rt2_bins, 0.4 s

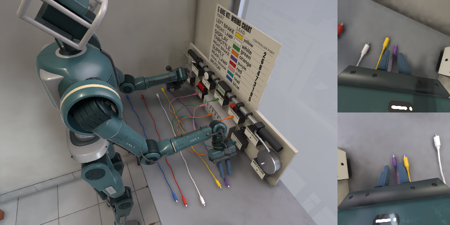R 501 -383 42, 0 -57 -82, -100 -1 1, 23. L 498 265 43, -11 57 -81, 99 17 -1, 23. Base. Camera 89 -765 908, 26 67 -70, 93 -36 0

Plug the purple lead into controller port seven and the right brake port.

0 126 118 121 128 128 123 201 130 137 121 127 126 127 201 128 128 128
